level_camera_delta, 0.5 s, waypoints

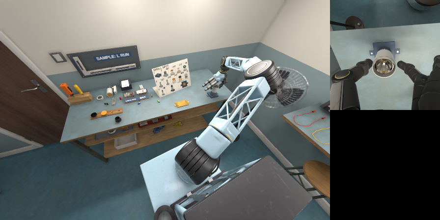R 521 748 882, 1 100 0, -98 1 -19, 67, tips 0 -46 176, 30 125 157, 0 45 178, -30 125 157. Base. Camera 857, 0 79 62, 100 0 0

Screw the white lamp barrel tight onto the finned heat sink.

R500501499500400500501t500500500i500500501m500500500r500500500 B500500500
